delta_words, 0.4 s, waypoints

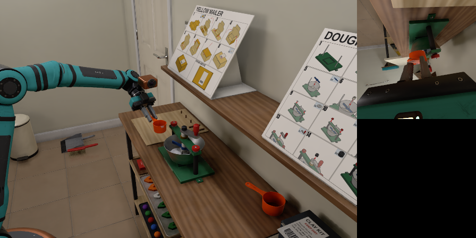R -131 575 1152, 49 58 -65, 79 1 61, 18. Base. Camera 722, -1 45 89, 100 2 0

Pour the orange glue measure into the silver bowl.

R right 5 down 17 away 68 ccw 4 close 18 B500500500
